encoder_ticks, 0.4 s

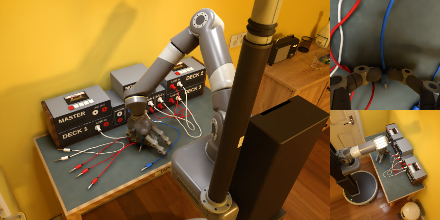R joints 27 57 49 123 -93 56 -150, 471 89 13, 0 -13 -99, -83 -56 7, 8, tips 0 -18 157, 30 122 159, 0 14 158, -30 123 159. Torso joints 804. Camera -363 570 996, 63 -45 -63, -55 -83 4
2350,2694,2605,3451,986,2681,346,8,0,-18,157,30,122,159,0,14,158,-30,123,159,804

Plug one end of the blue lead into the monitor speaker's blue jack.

2351,2692,2607,3451,989,2682,344,0,0,0,147,30,110,169,0,-12,142,-30,110,169,804
